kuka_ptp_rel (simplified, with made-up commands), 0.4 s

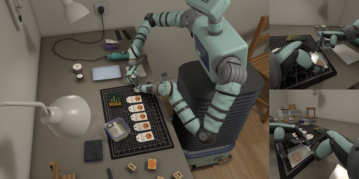R joints 56 62 -61 112 93 -22 36, 478 -54 22, -28 68 -68, 88 47 11, 0, tips 18 37 68, 15 40 105, 5 36 62. L joints 35 33 -45 127 32 -67 109, 440 -27 23, 1 -76 -64, -100 -1 0, 40, tips 13 -3 105, 13 -75 106, 5 -37 62. Torso joints 139. Camera 698 954 1055, -14 -68 -72, -98 21 0

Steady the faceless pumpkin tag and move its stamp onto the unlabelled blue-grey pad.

R: PTP_REL {A1 -0.49, A2 -0.54, A3 -0.14, A4 -0.66, A5 0.18, A6 0.29, A7 -1.09}
L: PTP_REL {A1 -0.46, A2 -0.13, A3 -0.30, A4 -0.70, A5 -0.87, A6 1.12, A7 -0.49}
L: GRIP(40.3)
